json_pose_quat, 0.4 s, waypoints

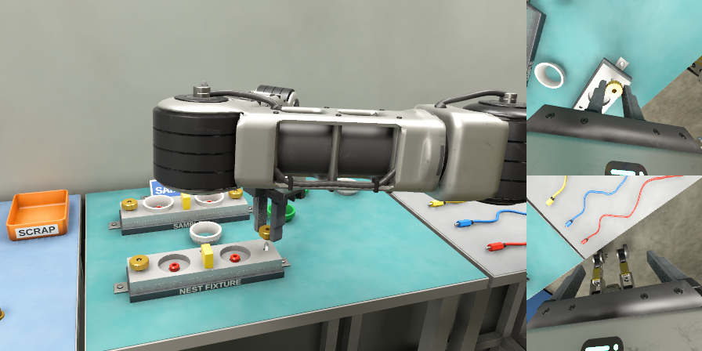R 388 -110 279, 0 0 -100, 0 -100 0, 110. L 279 457 76, 1 0 -100, -71 -70 0, 29. Base. Camera -422 438 491, 91 4 -41, 6 -100 4
{"right": {"position": [0.388, -0.110, 0.279], "rotation": [0.000, -1.000, 0.000, 0.000], "gripper": 0.110}, "left": {"position": [0.279, 0.457, 0.076], "rotation": [0.001, -0.922, 0.386, -0.003], "gripper": 0.029}, "base": [0.000, 0.000, 0.000]}

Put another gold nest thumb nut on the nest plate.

{"left": {"position": [0.281, 0.457, 0.065], "rotation": [0.001, -0.922, 0.387, -0.004], "gripper": 0.017}}
